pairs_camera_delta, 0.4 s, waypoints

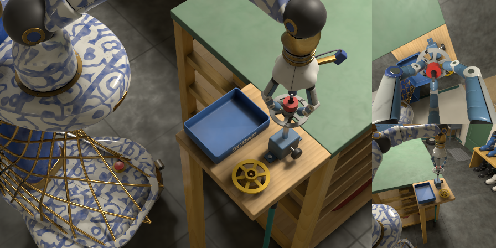R 218 -46 1210, 5 55 83, -28 81 -52, 41, tips 0 -29 146, 25 14 146, -25 14 146. Base. Camera 1169, -5 -56 -83

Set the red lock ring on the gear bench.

position x=+0 y=+0 z=-1 rotation rx=+2.3 ry=+23.3 rz=+35.0 grip=-11 thumb thumb_x=+0 thumb_y=+8 thumb_z=+0 index index_x=-6 index_y=-4 index_z=+0 middle middle_x=+7 middle_y=-3 middle_z=+0 | base forward=+0 left=+0 turn_left=+0.0
